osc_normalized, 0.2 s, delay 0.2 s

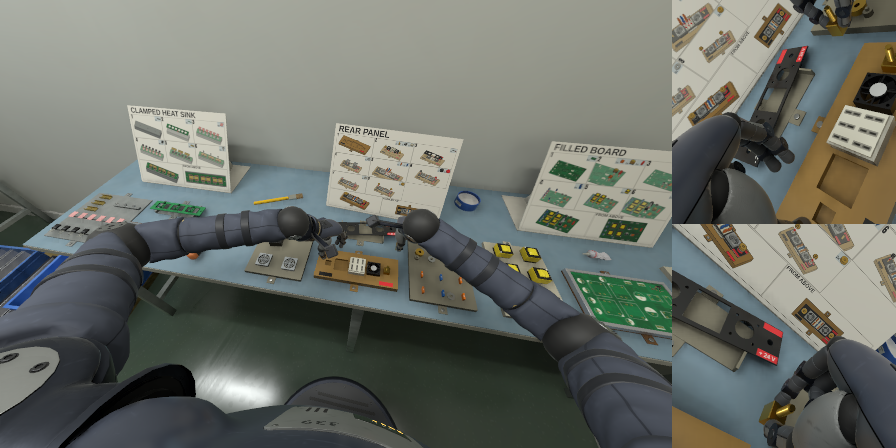R 559 -97 869, -3 -4 -100, 100 -4 -3, 5, tips 15 33 124, 16 61 125, 7 45 63, -10 43 56, -22 42 51. L 505 103 862, 0 0 -100, -84 54 0, 50, tips 14 -15 125, 24 -79 126, 6 -79 126, -10 -40 66, -21 -39 60. Base. Camera 127 16 1427, 64 13 -76, 19 -98 0

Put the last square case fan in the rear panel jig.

[-0.094, 0.272, -0.010, -0.028, 0.018, 0.006, 1.00, 0.000, 0.000, 0.000, 0.000, 0.000, 0.000, 0.000, 0.000, 0.000, 0.000, 0.000, 0.000, 0.000, 0.000, 0.000, 0.027, 0.190, 0.006, 0.000, 0.000, -0.213, -0.04, 0.000, 0.000, 0.000, 0.000, 0.000, 0.000, 0.000, 0.000, 0.000, 0.000, 0.000, 0.000, 0.000, 0.000, 0.000, 0.000, 0.000, 0.000]
